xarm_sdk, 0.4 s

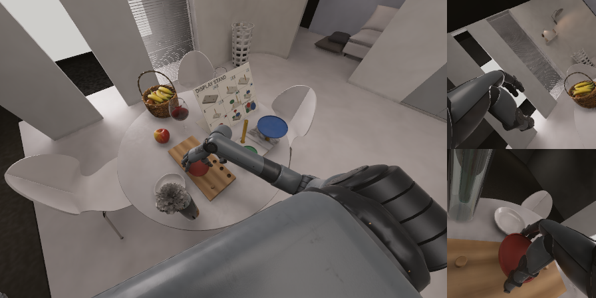R 467 -57 822, 2 5 -100, 26 96 6, 96, tips 17 -14 122, 29 102 125, 6 102 124, -17 95 121. L 614 362 1238, 61 -9 -79, -77 19 -61, 60, tips 17 -9 124, 27 -85 125, 6 -85 125, -16 -85 121. Base. Head -24 55. Camera 116 -29 1449, 52 -23 -82, -41 -91 0
right.set_servo_cartesian([467.2, -56.5, 821.5, 176.6, 0.5, 164.9])
right.set_gripper_position(850)
right.move_thumb(16.9, -13.7, 121.5)
right.move_index(28.6, 101.8, 124.7)
right.move_middle(5.6, 102.4, 124.2)
right.move_ring(-16.9, 95.2, 120.5)
left.set_servo_cartesian([614.0, 361.6, 1237.8, -142.3, 2.7, -101.8])
left.set_gripper_position(530)
left.move_thumb(17.2, -8.7, 123.8)
left.move_index(27.1, -85.2, 124.8)
left.move_middle(5.6, -84.8, 124.6)
left.move_ring(-16.0, -85.2, 121.0)
base.move(0.0, 0.0, 0.0)
head.move(-24.3, 55.4)

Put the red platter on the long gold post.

right.set_servo_cartesian([467.6, -55.7, 829.0, 176.7, 0.5, 164.9])
right.set_gripper_position(746)
right.move_thumb(16.6, 1.2, 125.0)
right.move_index(28.6, 94.6, 126.5)
right.move_middle(5.6, 94.7, 124.6)
right.move_ring(-17.3, 93.9, 120.7)
left.set_servo_cartesian([613.9, 361.5, 1237.7, -142.4, 2.7, -101.8])
left.set_gripper_position(533)
left.move_thumb(17.3, -8.7, 123.8)
left.move_index(27.0, -85.4, 124.8)
left.move_middle(5.6, -85.2, 124.5)
left.move_ring(-16.5, -85.7, 121.0)
